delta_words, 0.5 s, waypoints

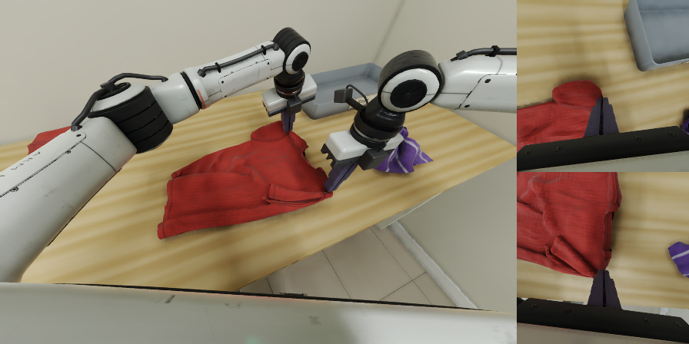R 185 372 242, -5 100 2, 96 4 29, 2. L 97 372 472, 14 94 31, 93 -23 28, 3. Base. Head 3 53. Camera 435, 0 80 61, 100 0 0

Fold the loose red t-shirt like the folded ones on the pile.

R right 27 down 28 away 4 tipleft 1 close 1 L right 26 down 30 away 4 tipaway 0 open 3 B500500500 E500499
